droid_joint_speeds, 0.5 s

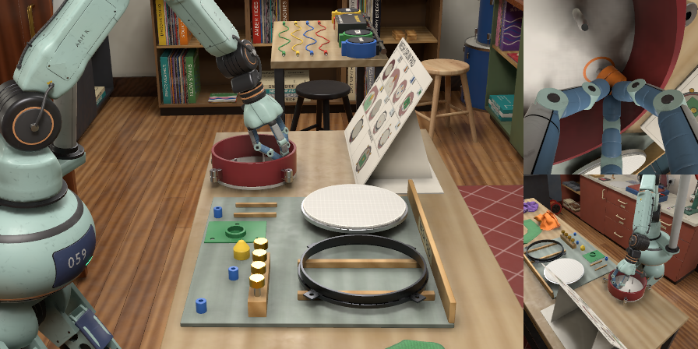R joints -53 28 108 -47 27 74, 359 407 904, 36 12 -92, 88 27 38, 4, tips 0 -10 147, 7 6 145, -9 6 146. Torso joints 250. Base. Camera 938 -1162 1538, -34 86 -38, 93 36 -3

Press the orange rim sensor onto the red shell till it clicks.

[0.00, 0.01, 0.00, -0.02, -0.01, 0.02, 0.96, 0.000, 0.000, 0.000, 0.009, -0.005, 0.005, 0.000, -0.005, 0.002, -0.001, 0.000, 0.000, 0.000]
